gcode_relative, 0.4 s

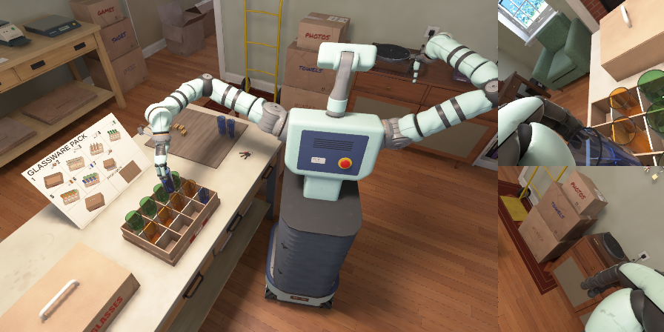R 429 -347 1154, 0 0 -100, 100 0 0, 81, tips 13 -10 103, 18 89 104, 3 90 105. L -189 588 1027, 1 0 -100, 96 28 1, 36, tips 13 -13 105, 18 -62 106, 4 -61 105. Base. Camera -826 161 1768, 69 12 -71, 17 -99 -1

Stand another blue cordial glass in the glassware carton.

T2 G91 G1 X-93.7 Y-24.2 Z0.0 A0.0 B0.1 C-2.0 S20.9
